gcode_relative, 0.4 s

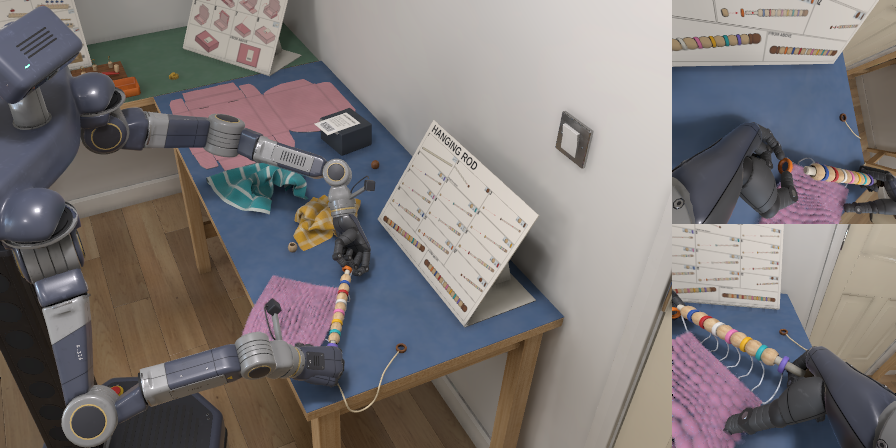R 561 -195 785, 9 48 -88, 100 -4 8, 36, tips 60 -13 115, 21 42 64, 5 33 87, -9 37 59, -15 24 69. L 611 43 829, -36 -87 -34, -66 -2 75, 9, tips 18 -29 107, 18 -63 108, 6 -44 64, -10 -42 58, -22 -42 53. Base. Camera 570 -1165 1953, 1 78 -63, 100 -4 -2

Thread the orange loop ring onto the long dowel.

T1 G91 G1 X0.0 Y0.0 Z0.0 A0.0 B0.0 C0.0 S35.6
T2 G91 G1 X2.7 Y-1.0 Z12.5 A-7.4 B10.6 C8.4 S0.0
